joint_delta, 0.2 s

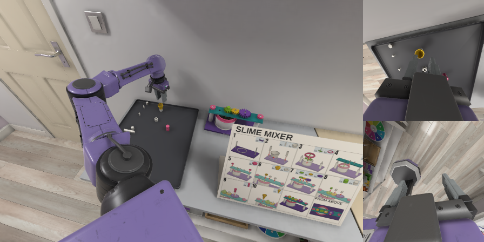R joints 170 -19 -34 129 44 -65 -31, 347 -376 240, 0 0 -100, 0 -100 0, 94. L joints 70 99 100 75 -60 -90 26, 366 713 105, 8 8 -99, 38 -92 -4, 31. Torso joints 691. Base. Head 58 46. Camera 93 68 647, 37 59 -72, 85 -53 0

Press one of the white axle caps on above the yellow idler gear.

L495493465386523546494500 B500500500 E499500
